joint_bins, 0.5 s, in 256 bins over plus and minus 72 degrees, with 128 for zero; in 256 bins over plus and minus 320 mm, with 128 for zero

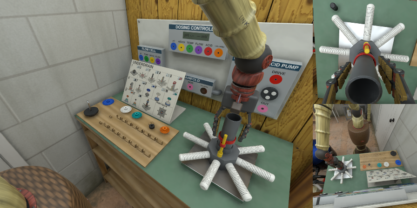R joints 36 31 26 74 0 48 -33, 577 -395 169, 1 -1 -100, 6 100 -1, 72. Torso joints 282. Base. Camera 112 -348 571, 73 39 -56, 45 -89 -3

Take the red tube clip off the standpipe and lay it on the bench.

128 129 128 128 128 128 128 96 128 128 128 128
